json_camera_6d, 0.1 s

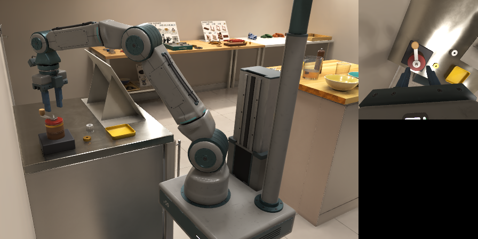R -447 -48 1104, -3 92 39, 46 -33 82, 41. Base. Camera 552, 3 -92 -38
{"arm": {"position": [-0.447, -0.048, 1.104], "rotation": [-0.886, -0.206, 0.415, 0.462, -0.332, 0.822], "gripper": 0.041}, "base": [0.000, 0.000, 0.000]}

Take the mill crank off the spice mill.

{"arm": {"position": [-0.452, -0.045, 1.103], "rotation": [-0.860, -0.227, 0.457, 0.509, -0.318, 0.800], "gripper": 0.041}, "base": [0.000, 0.000, 0.000]}
